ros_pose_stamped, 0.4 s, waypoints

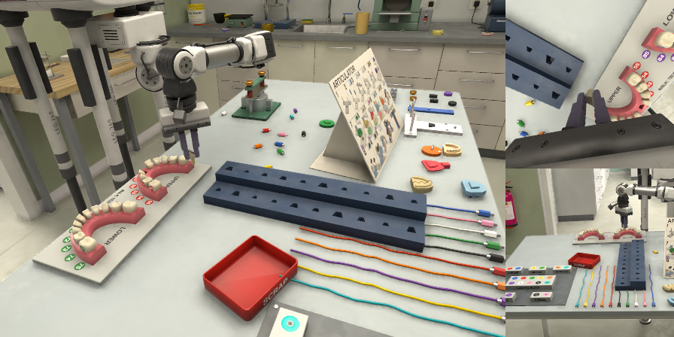R 531 -292 128, 1 1 -100, -76 -65 -2, 15. Base. Camera 973 -930 531, -34 79 -52, 93 37 -5
pose: {position: {x: 0.5306, y: -0.2916, z: 0.1283}, orientation: {x: -0.909, y: 0.416, z: -0.003, w: 0.008}}
gripper: {position: 0.0147}
base: {forward: 0.0000, left: 0.0000, turn_left: 0.000}

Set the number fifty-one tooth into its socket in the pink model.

pose: {position: {x: 0.3680, y: -0.2919, z: 0.1070}, orientation: {x: -0.806, y: 0.592, z: 0.000, w: 0.006}}
gripper: {position: 0.0000}
base: {forward: 0.0001, left: -0.0001, turn_left: 0.000}
